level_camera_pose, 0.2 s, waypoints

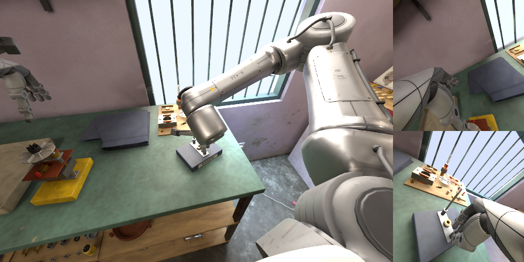R 33 422 394, -1 100 5, 23 -5 97, 11, tips 16 35 133, 26 62 135, 7 63 135, -11 46 60. L -445 221 364, 0 100 0, 46 0 -89, 104, tips 9 10 133, 25 -112 135, 6 -113 135, -11 -113 131. Base. Head -27 41. Camera 496, 0 65 76, 100 0 0
R508606348499600505523495597011t500500500i500500500m500500500r500500500 L389555341500600500546500411104t500500500i500500500m500500500r500500500 B500500500 E500500

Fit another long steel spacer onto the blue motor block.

R508602348500600505522496597032t498489501i500513500m500512500r500499506
